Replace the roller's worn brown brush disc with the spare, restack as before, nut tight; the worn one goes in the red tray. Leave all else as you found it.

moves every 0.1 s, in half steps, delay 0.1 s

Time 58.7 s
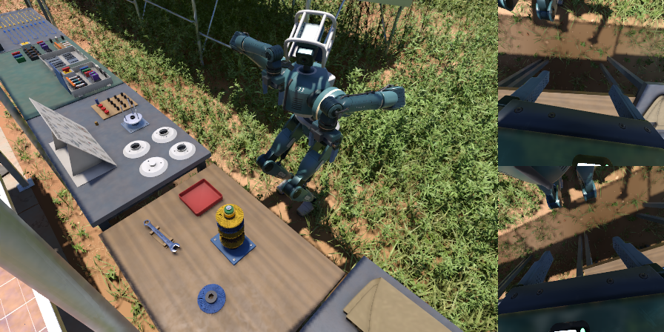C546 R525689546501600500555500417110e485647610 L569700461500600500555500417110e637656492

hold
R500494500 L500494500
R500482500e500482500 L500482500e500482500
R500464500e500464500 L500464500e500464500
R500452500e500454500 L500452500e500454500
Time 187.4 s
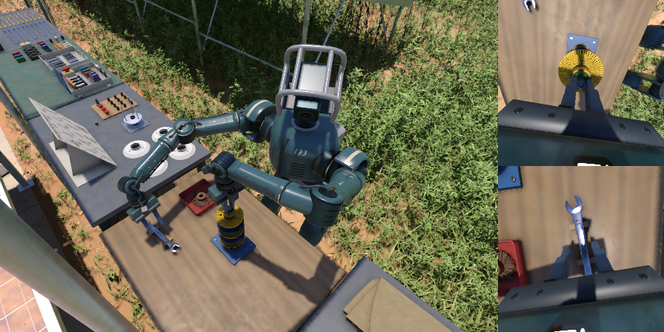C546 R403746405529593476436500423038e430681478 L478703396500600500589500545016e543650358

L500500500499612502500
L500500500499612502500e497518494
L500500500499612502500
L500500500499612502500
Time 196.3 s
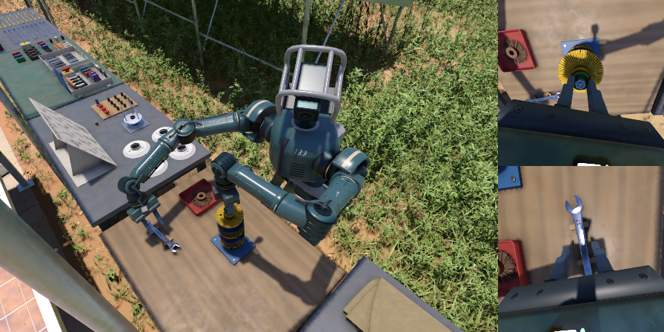C546 R403746405529593476436500423038e430681478 L478703396500600500548500412024e540660356

L500500500501390498500
L499500502500390500500
L500500500500392500500e508474507
L500500500501392498500
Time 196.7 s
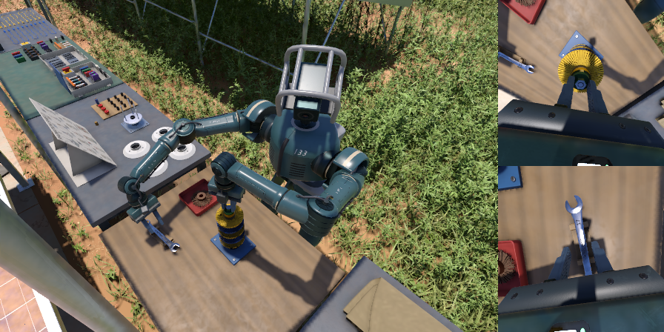C546 R403746405529593476436500423038e430681478 L478703396500600500597500474024e541656357

L500500500501390498500
L500500500501392498500
L500500500501392498500
L500500500500392500500e508472511
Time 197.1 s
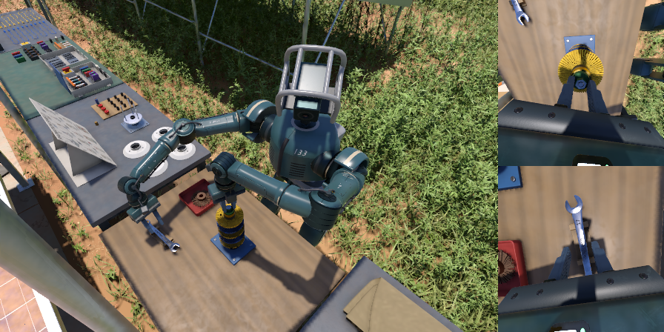C546 R403746405529593476436500423038e430681478 L478703396501600500585499552024e543651358

L500500500500392500500
L501498503501392498500
L500500500501392498500
L498500499501390498500
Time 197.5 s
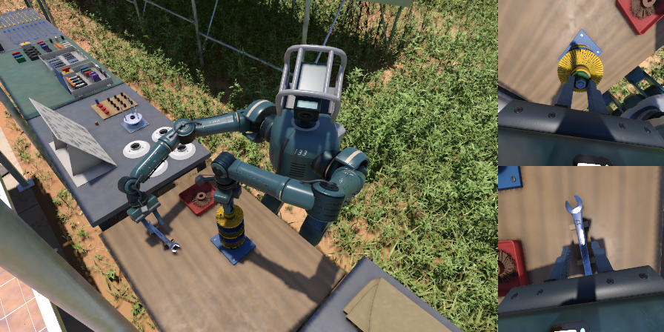C546 R403746405529593476436500423038e430681478 L478703397500600501522499598024e544646360

L500500500501392498500e508468518
L500500500501392498500
L500500500501392498500
L500500500501390498500
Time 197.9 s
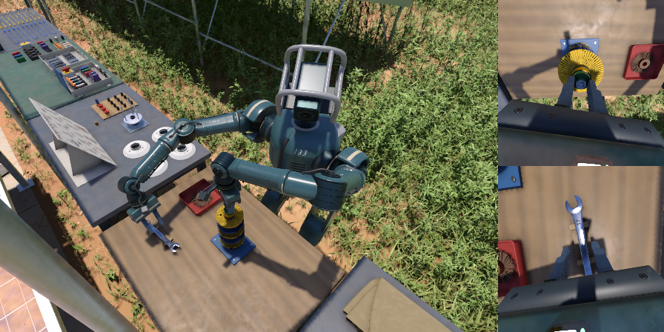C546 R403746405529593476436500423038e430681478 L478703396500600501445499584024e546640364

L500500500499390497500
L500500500499392497500
L500500500500392500500
L500500500500398500500e508468532
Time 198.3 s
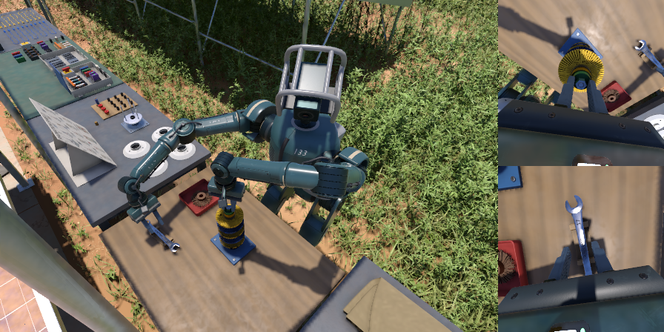C546 R403746405529593476436500423038e430681478 L478703396500600500400500508024e547632370

L500500500501436498500
L500498500501476498500
L500500500500496500500
L500500500500500500486
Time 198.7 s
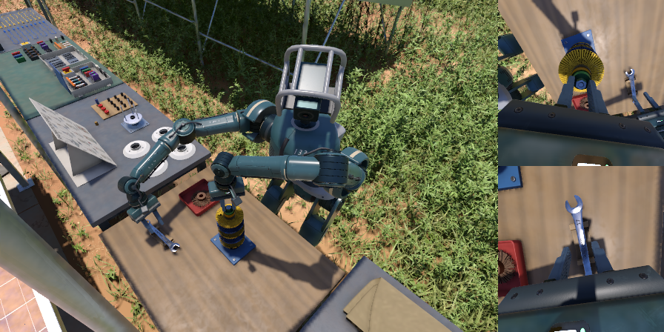C546 R403746405529593476436500423038e430681478 L478703396500600501402500479024e547630373

hold
hold
hold
hold
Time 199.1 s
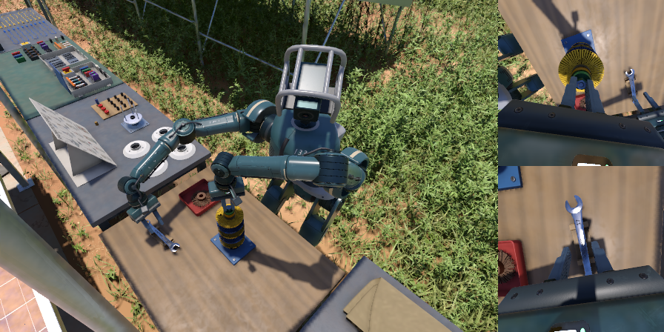C546 R403746405529593476436500423038e430681478 L478703396500600501402501479016e547630373

L500500500500500500493
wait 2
L500500500499546502500
L500500500499590502500
L500500500499608502500
L500500500499610502500
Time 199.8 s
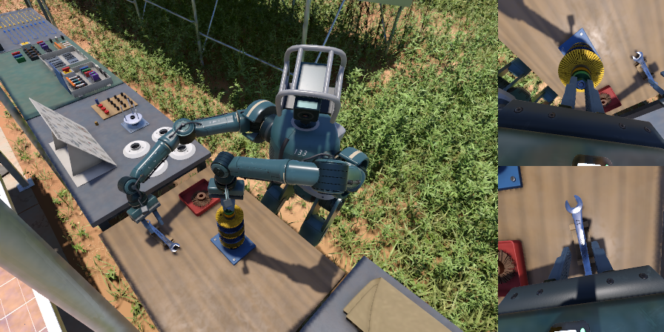C546 R403746405529593476436500423038e430681478 L478703396500600500402500521016e547632370

L500500500501610503500e496526475
L500500500501608503500
L500500500499608502500
L500500500499608502500
